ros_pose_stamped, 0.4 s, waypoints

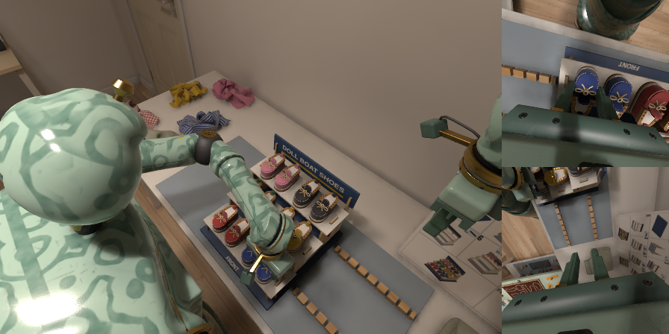R 504 -311 410, 0 0 -100, 100 0 0, 23. L 338 -108 102, 0 0 -100, 0 100 0, 39. Base. Camera 145 -281 799, 42 50 -76, 75 -66 -2
right_pose: {position: {x: 0.5037, y: -0.3111, z: 0.4105}, orientation: {x: 0.709, y: 0.705, z: 0.001, w: 0.001}}
right_gripper: {position: 0.0231}
left_pose: {position: {x: 0.3379, y: -0.1080, z: 0.1018}, orientation: {x: 0.002, y: -1.000, z: 0.000, w: 0.000}}
left_gripper: {position: 0.0392}
base: {forward: 0.0000, left: 0.0000, turn_left: 0.000}

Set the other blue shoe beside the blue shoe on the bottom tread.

right_pose: {position: {x: 0.5042, y: -0.3112, z: 0.4101}, orientation: {x: 0.709, y: 0.705, z: 0.001, w: 0.001}}
left_pose: {position: {x: 0.3378, y: -0.1073, z: 0.1003}, orientation: {x: 0.002, y: -1.000, z: 0.000, w: 0.001}}
left_gripper: {position: 0.0501}
base: {forward: 0.0000, left: 0.0001, turn_left: 0.000}
